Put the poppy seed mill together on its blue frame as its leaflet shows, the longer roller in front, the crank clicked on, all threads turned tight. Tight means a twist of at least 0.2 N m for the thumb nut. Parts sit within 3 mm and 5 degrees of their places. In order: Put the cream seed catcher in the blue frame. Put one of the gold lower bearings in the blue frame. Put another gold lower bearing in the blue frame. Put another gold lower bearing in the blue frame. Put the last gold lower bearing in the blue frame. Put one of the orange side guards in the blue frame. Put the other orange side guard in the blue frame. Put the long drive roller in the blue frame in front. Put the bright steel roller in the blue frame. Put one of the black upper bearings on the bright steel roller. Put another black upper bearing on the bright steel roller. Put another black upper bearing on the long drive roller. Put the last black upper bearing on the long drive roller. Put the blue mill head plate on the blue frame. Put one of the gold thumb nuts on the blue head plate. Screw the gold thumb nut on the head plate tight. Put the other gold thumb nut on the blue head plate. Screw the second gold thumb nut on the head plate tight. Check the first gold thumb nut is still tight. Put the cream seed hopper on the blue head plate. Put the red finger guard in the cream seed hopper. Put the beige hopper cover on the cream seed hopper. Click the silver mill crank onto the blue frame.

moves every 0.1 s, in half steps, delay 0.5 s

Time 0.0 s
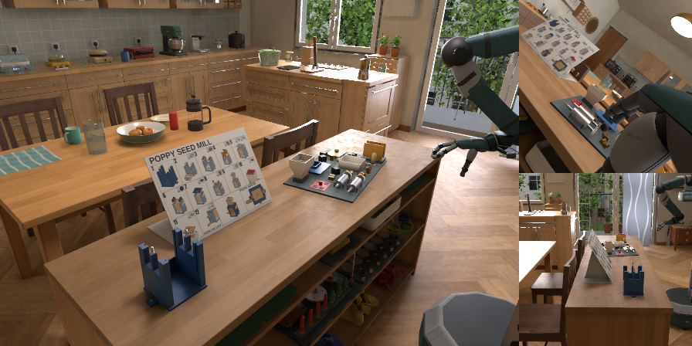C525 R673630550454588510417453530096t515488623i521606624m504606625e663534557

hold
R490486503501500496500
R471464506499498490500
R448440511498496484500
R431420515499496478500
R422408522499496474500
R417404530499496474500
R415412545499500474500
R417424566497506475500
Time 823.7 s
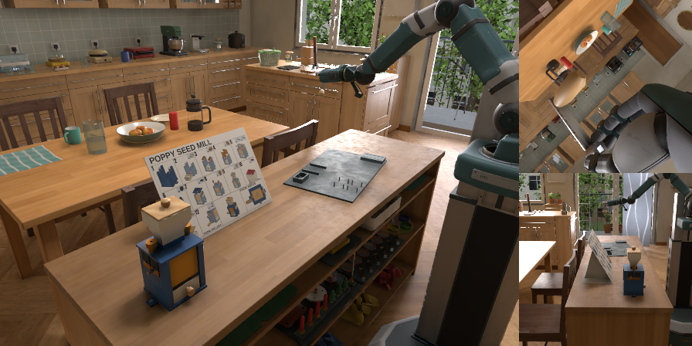C525 R569565632506505600401509506013t515529624i522556625m506558624e635502522

B558500499
B555500499
B551500499
B547500499
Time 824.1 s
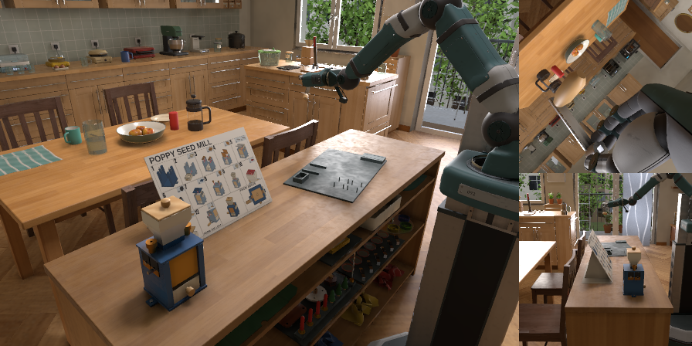C525 R550565610507505600401509506013t515529624i522556625m506558624e615502500

B544500499
B541500499
B537500499
B532500499
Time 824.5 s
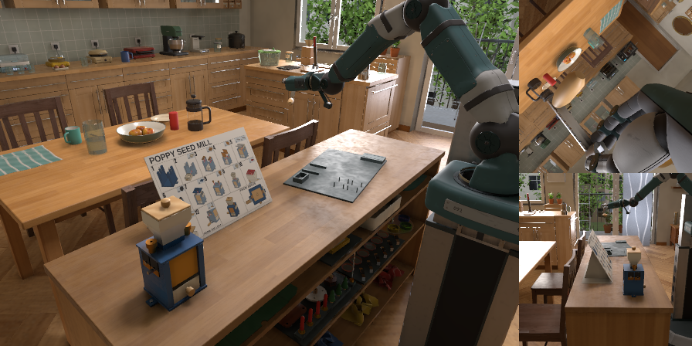C525 R533565592507505600401509507013t514528624i522555625m506558624e598502481

B528500499
B524500499
B519500500
B514500500
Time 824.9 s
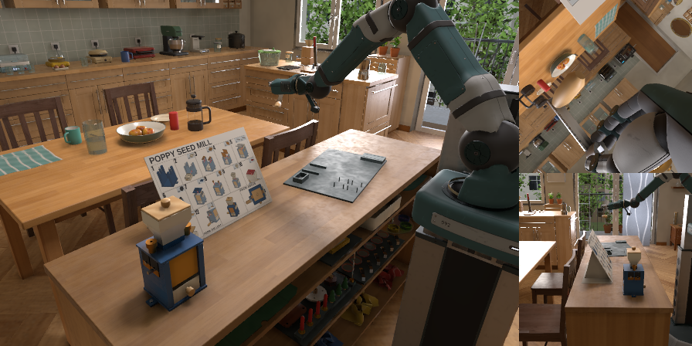C525 R521565578507505600401509507013t514528624i522555625m506558624e585502466

B510500500
hold
B502500501
B504500501
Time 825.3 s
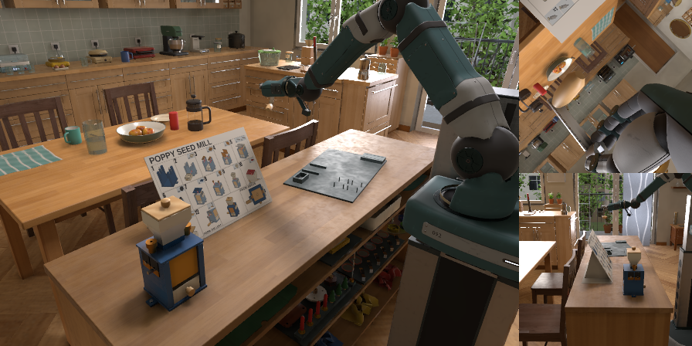C525 R513565570508505600401509507013t514528624i522555625m506558624e576502457

B509500500
B514500500
B518500500
B522500499
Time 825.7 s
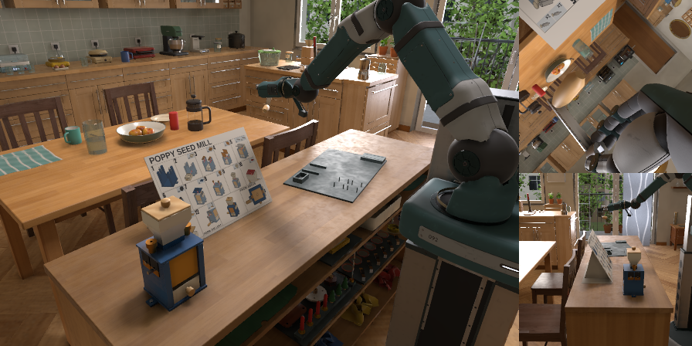C525 R511565567508505600401509507013t514528624i522555625m506558624e573502454

B527500499
B531500499
B535500499
B540500499
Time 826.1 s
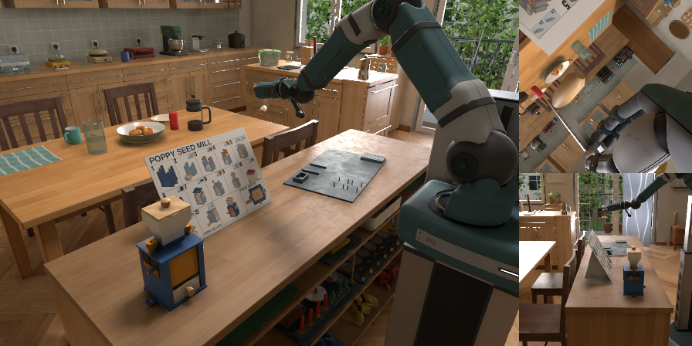C525 R508565564508505600401509507013t513528624i522555625m506558624e571502451

B544500499
B547500499
B550500499
B554500499
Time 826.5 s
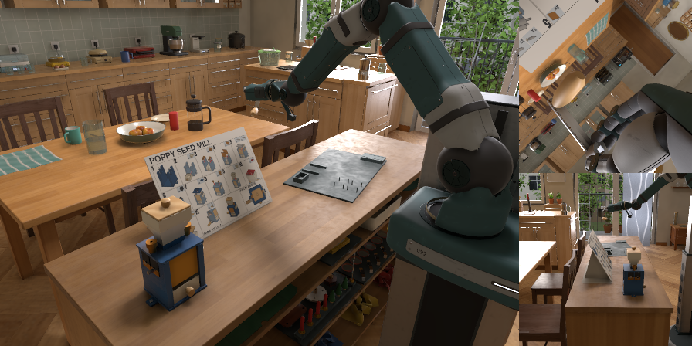C525 R500565555508505600401509507013t513528624i522555625m506558624e563502443

B557500499
B560499498
B562499498
B565500501
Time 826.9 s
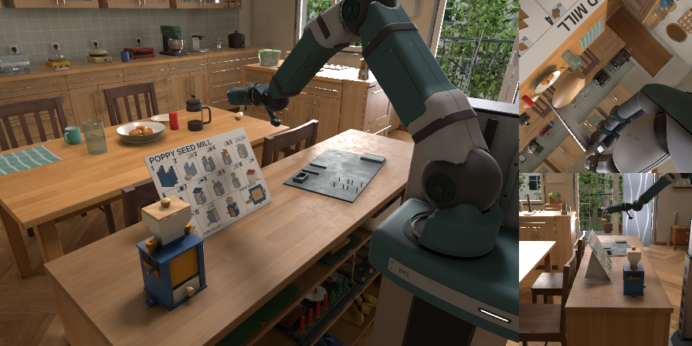C525 R486565540508505600401509508013t513528624i522555625m506558624e550502429

B567500501
B569500499
B570500499
B572500499
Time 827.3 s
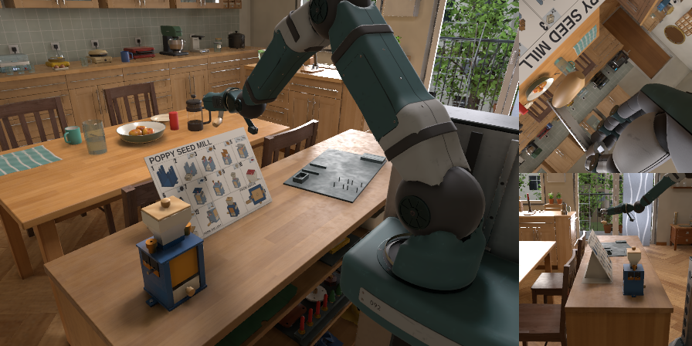C525 R470565523509505599401509508013t513528624i522555625m506558624e533502411

B573500498
B574500498
B574500498
B574500499
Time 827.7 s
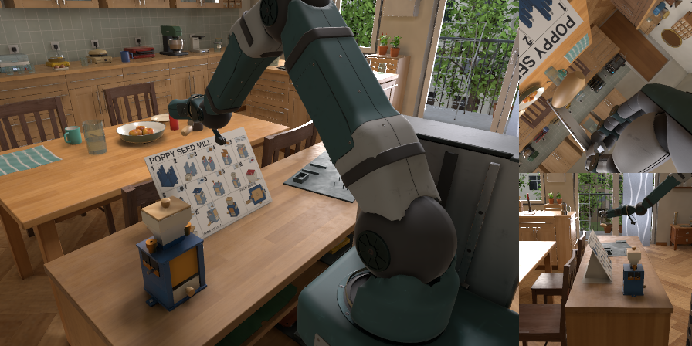C525 R450565501509505599401509508013t513528624i522555625m506558624e513502390

B574500499
B573500498
B573500498
B572500499
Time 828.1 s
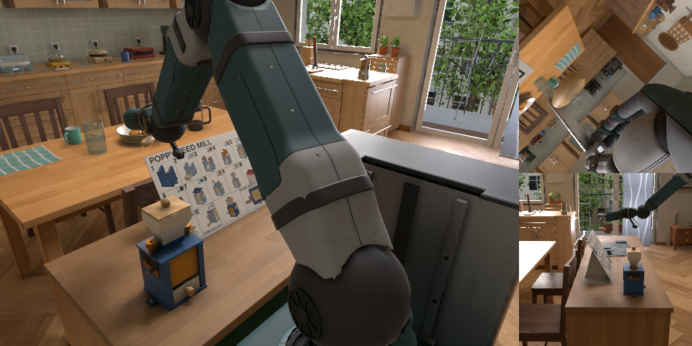C525 R428565478509505599401509509013t513528624i522555625m506558624e491502366

B571500499
B569500498
B567499498
B565500499
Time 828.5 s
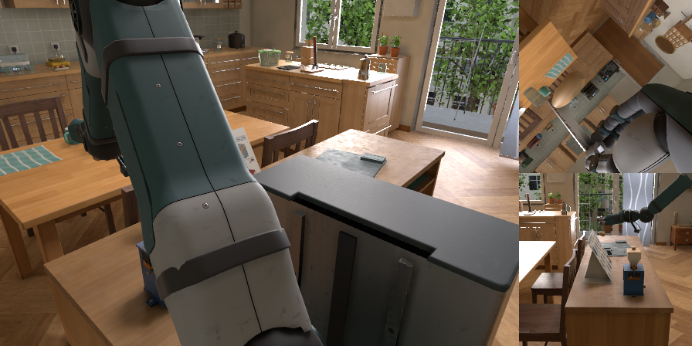C525 R406565455510505599401509509013t513528624i522555625m506558624e469502343

B563500501
B561500499
B558500498
B554500499
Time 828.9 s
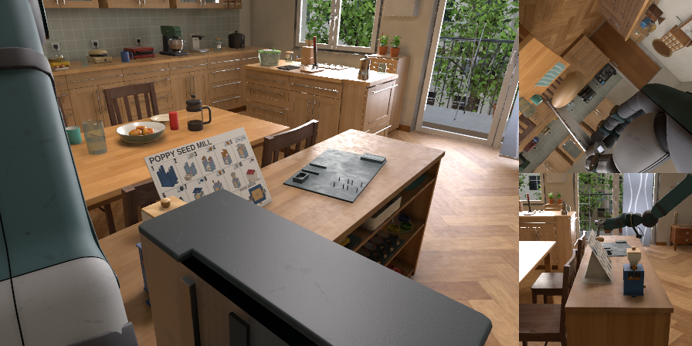C525 R385565433510505599401509510013t513528624i522555625m506558624e447502321

B551500499
B547500499
B544500499
B540500500
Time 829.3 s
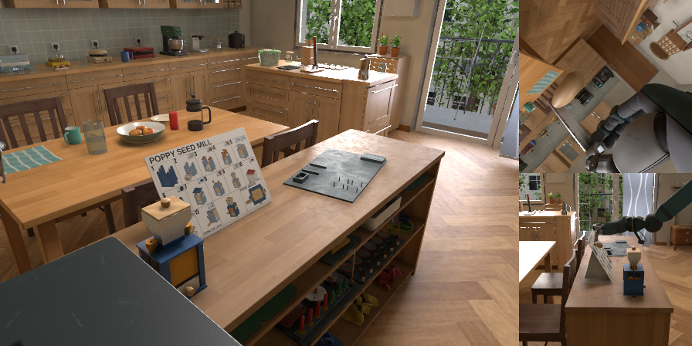C525 R366565413510505599401509510013t513528624i522555625m506558624e428502301

B536500500
B532500499
B528500499
B523500500
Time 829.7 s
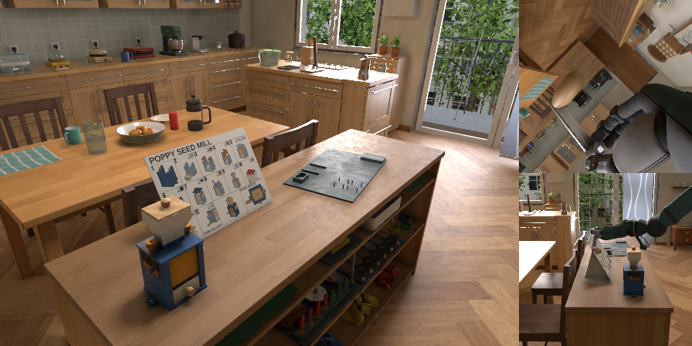C525 R351565398511505599401509510013t513528624i522555625m506558624e412502284

B519500500
B514500500
B510500500
hold
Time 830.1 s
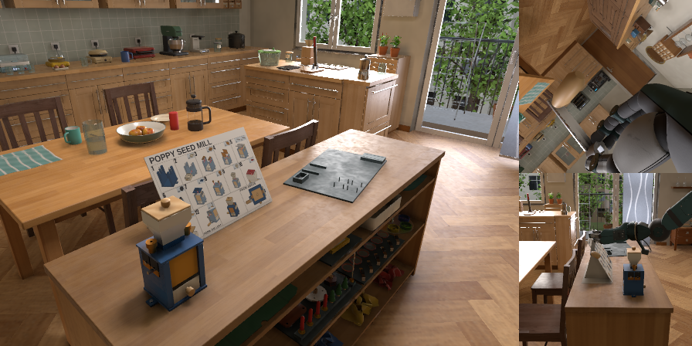C525 R341565387511505599401509510013t513528624i522555625m506558624e401502273

B501500496
B500500486
B500500472
R500500500 B500500459
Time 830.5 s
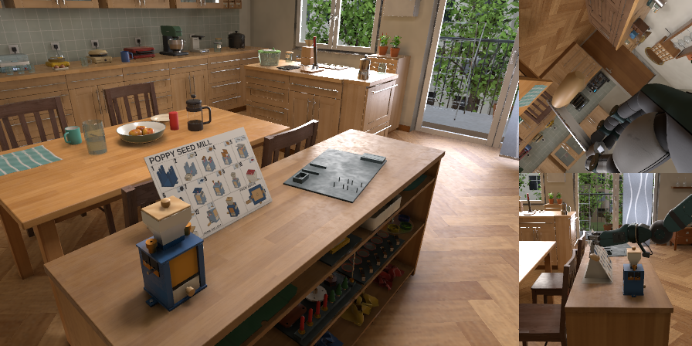C525 R336565381511505599401509510013t513528624i522555625m506558624e395502267

R502500500 B500500447
R504500501 B500500437
R502498500 B500500431
B500500428
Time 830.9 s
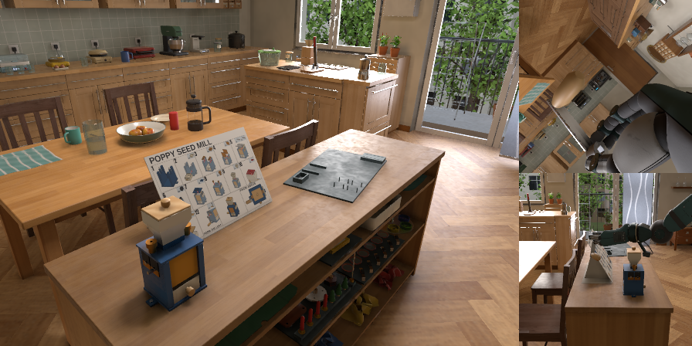C525 R340565384514505599401509513013t513528624i522555625m506558624e394502267

R500500500 B500500429
B500500432
B500500438
B500500447
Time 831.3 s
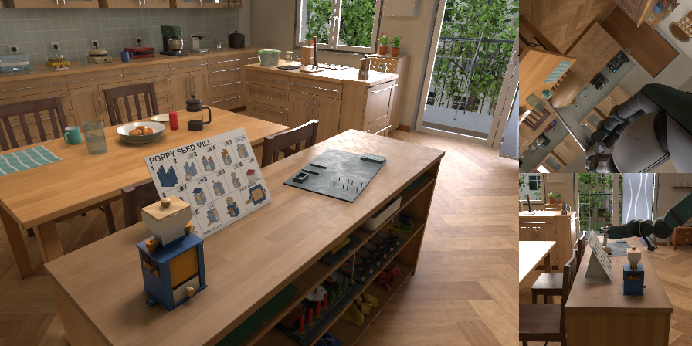C525 R368565398531505595405509530013t513528624i522555625m506558624e401502272

B500500458
R498498500 B500500472
B500500487
R496500499
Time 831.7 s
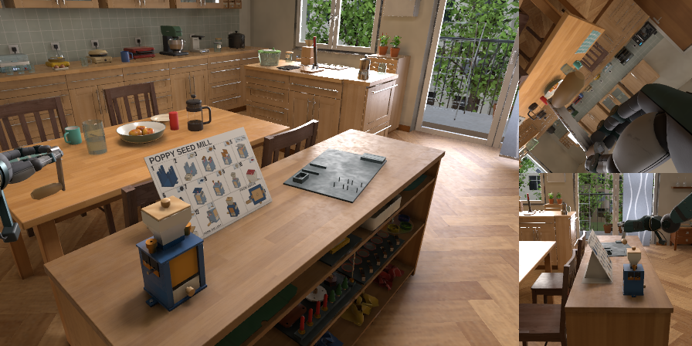C525 R406565408550505586414509550013t513528624i522555625m506558624e412502278

hold
hold
hold
R500526500
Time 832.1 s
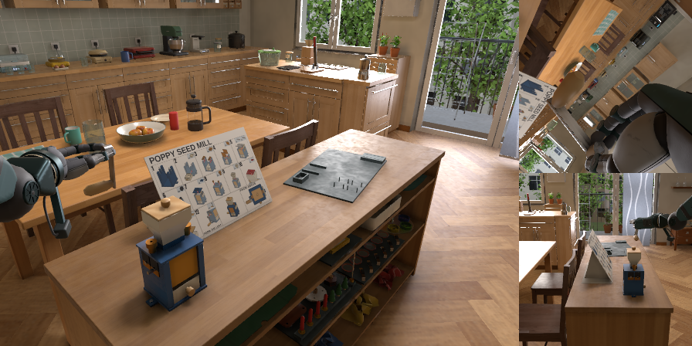C525 R427565410559505580420509559013t513528624i522555625m506558624e419502281

R500556498
R500586500
R500606498
R500618498
R498624498
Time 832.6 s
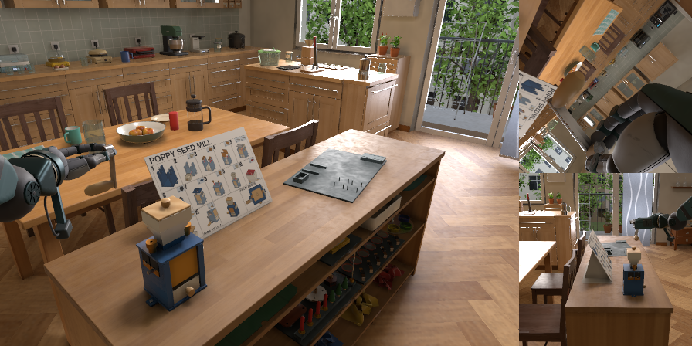C525 R426565410559505580420509559013t513528624i522555625m506558624e419502281

R500628498
R500628498
R501628496
R499624496500500502500
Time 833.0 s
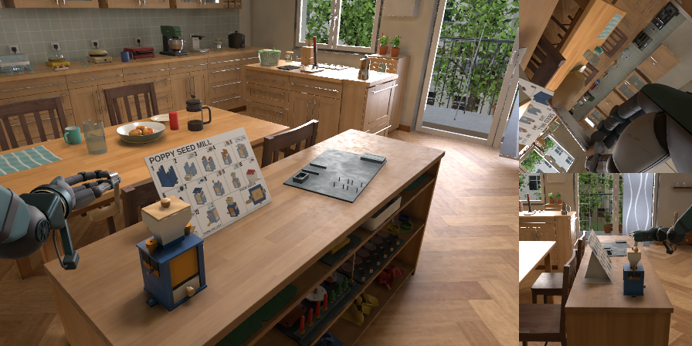C525 R426582410559505580420509559013t513528624i522555625m506558624e419511289

R499612496
R498596498
R498572498t504524492i498485493
R498550498
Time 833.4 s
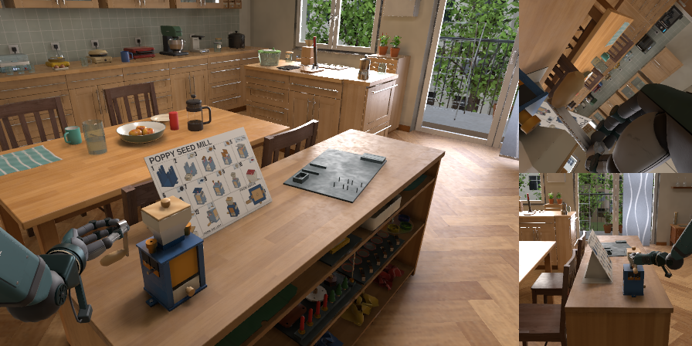C525 R426610410559505580420509559013t513528624i522555625m506558624e419529300

R498526500
hold
R498498500
hold
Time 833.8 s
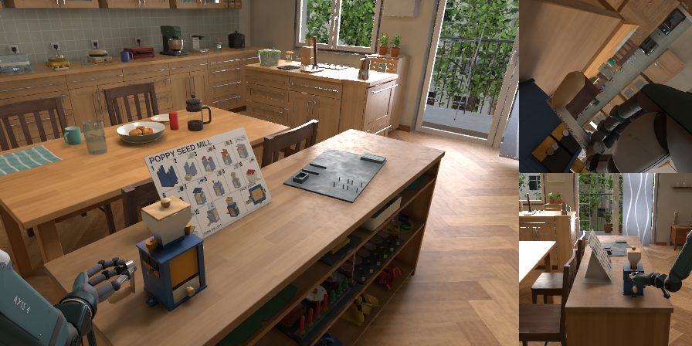C525 R427635409559505580420508559013t513528624i522555625m506558624e419549306

hold
hold
R504502497506500503500
R507502493509502505500
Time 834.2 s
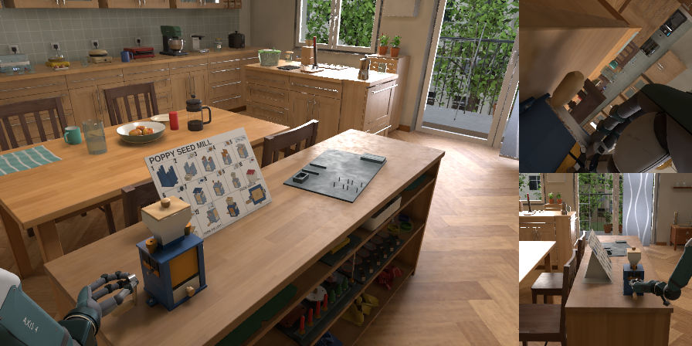C525 R427642409559505580420508559013t513528624i523555625m506558624e419556307

R505502495
hold
R500500500502500500500
hold
hold
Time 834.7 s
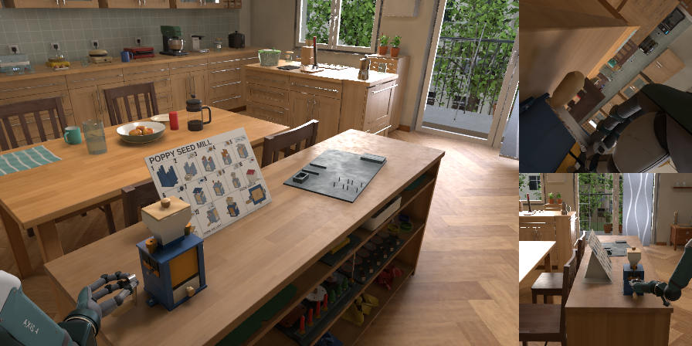C525 R427643408560504580420506559013t513528624i523555625m506558624e419556307

R519498521500504500500
R535498539500506500500
R527500528t505524493
R511500509
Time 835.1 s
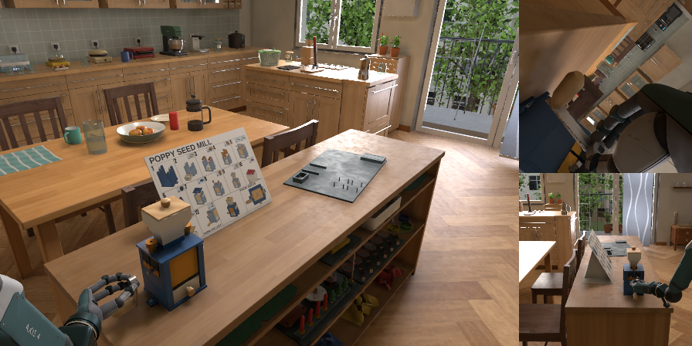C525 R427643408560503580420504560013t513528624i523555625m506558624e419558308

hold
R502498500
R502498502
R500498502
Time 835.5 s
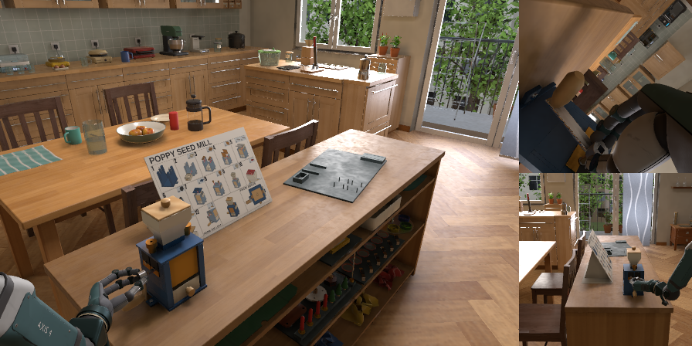C525 R432643413562503578421503562013t513528624i523555625m506558624e421560308

R498500502
hold
R500498502
R502498502
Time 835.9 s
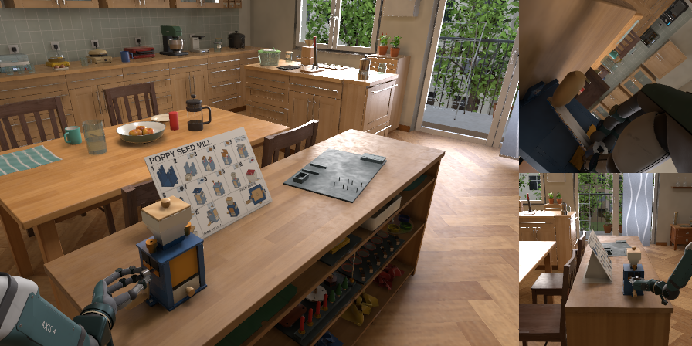C525 R433643414562503578422504562013t514528625i523555625m506558624e422561308

R504500503
R506500503
R504500503500500500500
hold
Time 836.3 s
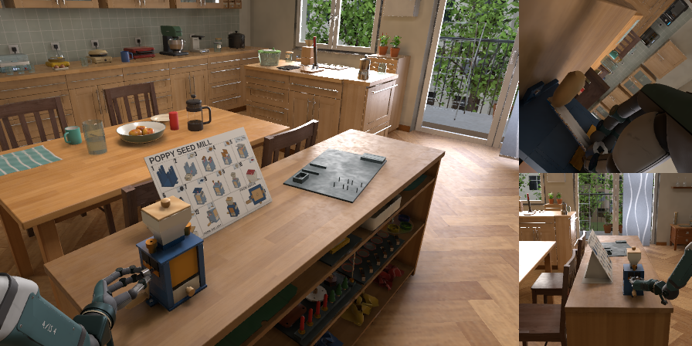C525 R433643414562503578422504562013t514528625i523555625m506557624e422561308

hold
R502498502
R505498505
R507500507500502500500
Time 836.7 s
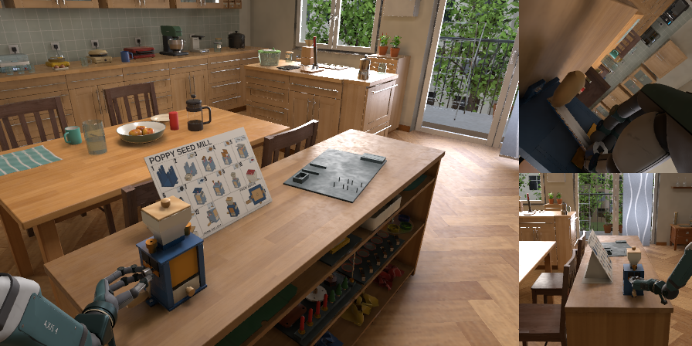C525 R434643415562503578422504562013t514528625i523555625m506557624e422562308

R507498507
R505498505
R505498505
R505498505
R503498504
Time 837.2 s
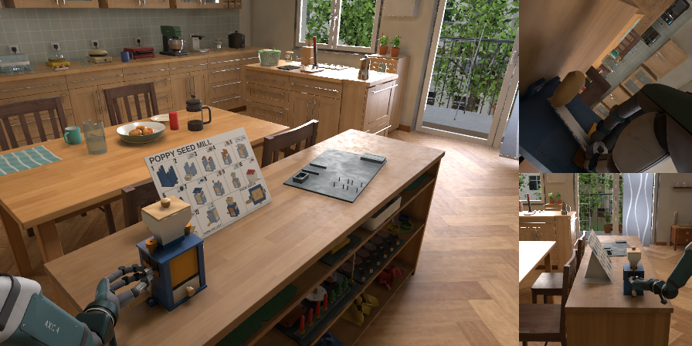C525 R434643416563503578422504563013t514528625i523555625m506557624e422562308

hold
hold
R502498500
R498498498
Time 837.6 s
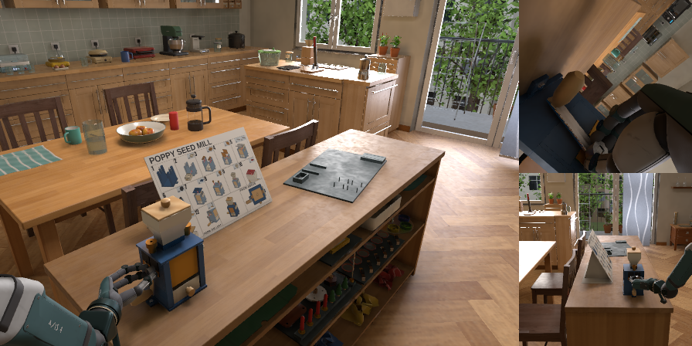C525 R435643417563503578422504563013t514528625i523555625m506557624e423563308

R497498496
R495498493
R495498493t503525491i498486494m500493497
R493498495500500500500
R495500495
Rt503525492i496488495m499492497
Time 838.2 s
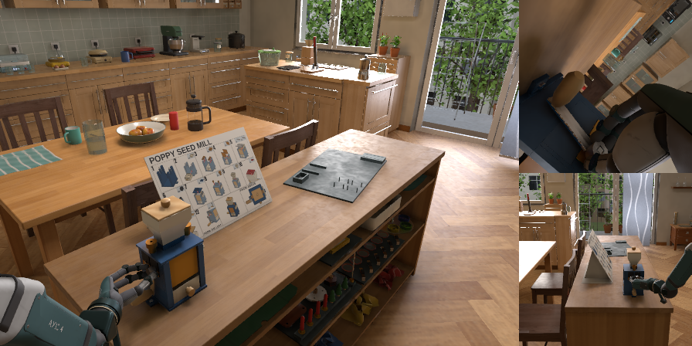C525 R435643417563503578422504563013t514528625i523555625m506557624e423563308

R497500496500500500500
hold
hold
hold
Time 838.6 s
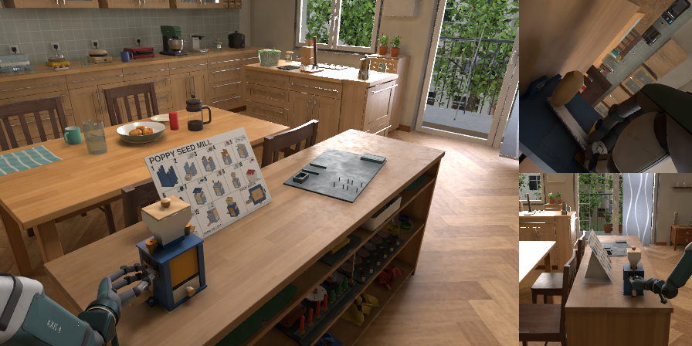C525 R435642416563503578422504563013t514528625i525554625m506557624e423562308

hold
R496500497498500498500
hold
R496498497498500498500
hold
R496500497498500498500
R498500498496500497500
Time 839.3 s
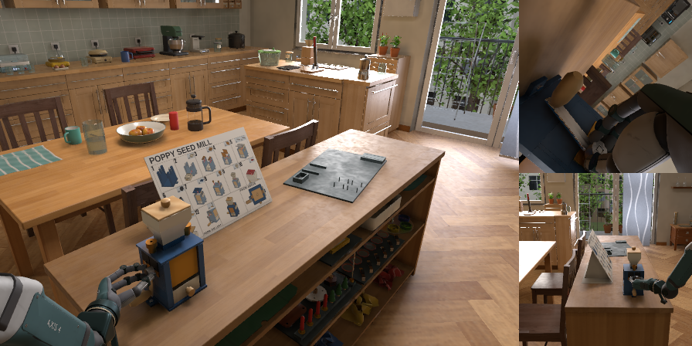C525 R435643416563503578422504563013t514528625i525554625m505558625e422562308

hold
R498500498498500498500
R498500498498500498500
R498500500498500498500
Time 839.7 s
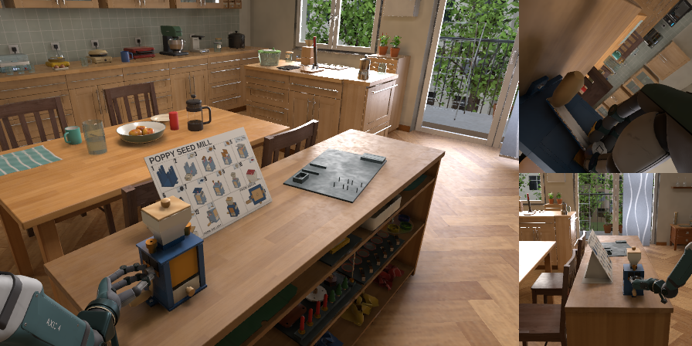C525 R435643416563503578422506562013t515528625i525554625m505557624e422562308

R498500500498500498500
R498500500498500498500
R498500500496500497500i496487494
hold
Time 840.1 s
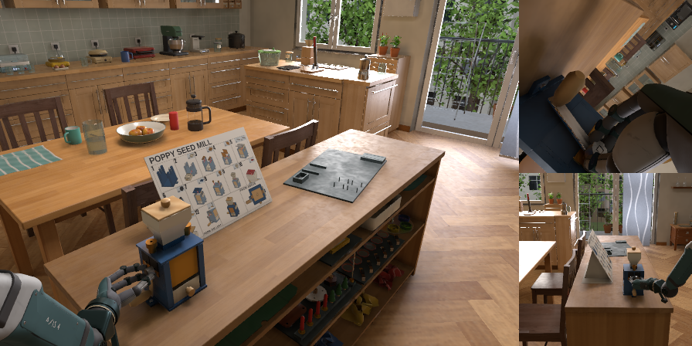C525 R435643416563503578422508562013t515528625i525554625m505557624e422561308

R498498500498500498500
R500498500498500498500
R500498500498500498500
R500498500498500498500
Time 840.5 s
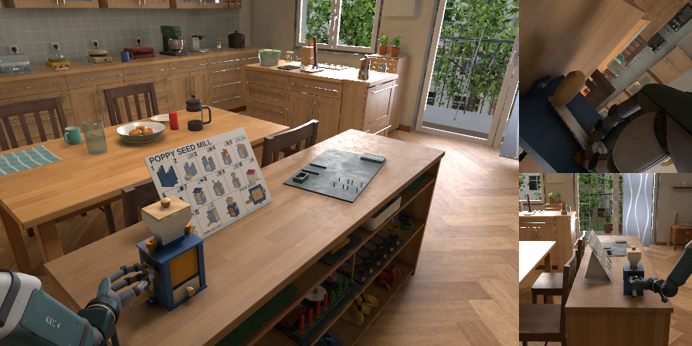C525 R435643416563504578422510562013t515528625i525554625m505557624e422561308

R500498502498500498500
R500498502498500498500
R500498502498500498500
R500498502498500498500
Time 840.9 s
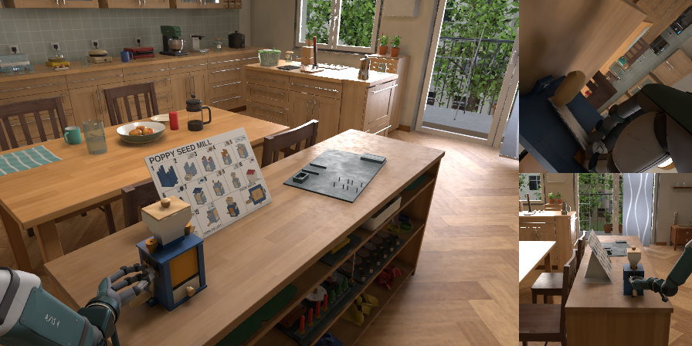C525 R435643416563504578422512562013t515528625i524554625m505557624e422560308

R500498502498500498500
R500498502498500498500
R500498502498500498500
R500498502498500498500
